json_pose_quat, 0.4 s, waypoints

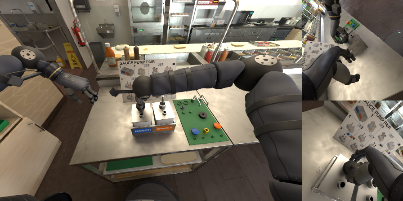R 494 80 166, 0 1 -100, 98 19 0, 42, tips 14 18 124, 24 75 125, 6 75 125, -10 42 56, -22 41 51. L 441 322 232, -1 0 -100, -10 100 0, 44, tips 15 -17 124, 23 -76 126, 6 -77 125, -10 -40 66, -21 -39 59. Base. Camera 131 4 563, 71 4 -70, 6 -100 0
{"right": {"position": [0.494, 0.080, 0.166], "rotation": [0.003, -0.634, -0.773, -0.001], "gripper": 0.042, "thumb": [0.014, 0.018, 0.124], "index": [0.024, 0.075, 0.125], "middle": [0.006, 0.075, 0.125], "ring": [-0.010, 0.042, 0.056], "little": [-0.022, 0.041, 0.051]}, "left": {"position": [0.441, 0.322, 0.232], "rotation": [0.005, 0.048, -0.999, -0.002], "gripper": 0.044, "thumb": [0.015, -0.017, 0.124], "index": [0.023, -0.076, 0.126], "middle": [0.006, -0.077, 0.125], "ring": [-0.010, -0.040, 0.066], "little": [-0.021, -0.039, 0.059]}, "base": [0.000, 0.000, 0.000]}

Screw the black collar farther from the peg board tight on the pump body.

{"right": {"position": [0.494, 0.082, 0.166], "rotation": [-0.001, -0.883, -0.470, 0.000], "gripper": 0.027, "thumb": [0.018, 0.040, 0.119], "index": [0.023, 0.064, 0.123], "middle": [0.006, 0.064, 0.123], "ring": [-0.010, 0.043, 0.056], "little": [-0.021, 0.041, 0.052]}, "left": {"ring": [-0.010, -0.040, 0.065]}}
